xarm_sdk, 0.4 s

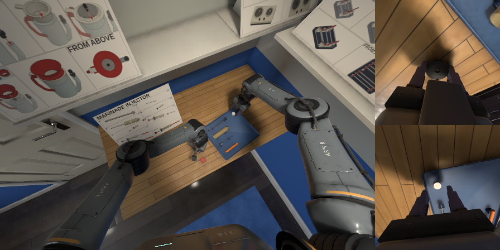R 579 -393 68, 0 0 -100, -90 -44 0, 46. L 379 -93 19, 0 0 -100, -57 -82 0, 53. Base. Head -9 69. Camera 215 -8 874, 36 -5 -93, -15 -99 0
right.set_servo_cartesian([579.1, -393.1, 68.4, -180.0, 0.1, -63.9])
right.set_gripper_position(416)
left.set_servo_cartesian([378.6, -92.8, 18.8, 180.0, 0.3, -34.7])
left.set_gripper_position(475)
base.move(0.0, 0.0, 0.0)
head.move(-8.6, 68.9)

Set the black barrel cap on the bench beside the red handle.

right.set_servo_cartesian([579.1, -393.0, 68.5, -179.9, 0.2, -64.0])
left.set_servo_cartesian([378.3, -93.2, 14.6, 179.9, 0.1, -34.7])
left.set_gripper_position(387)
base.move(0.0, 0.1, 0.0)
head.move(-8.5, 68.8)
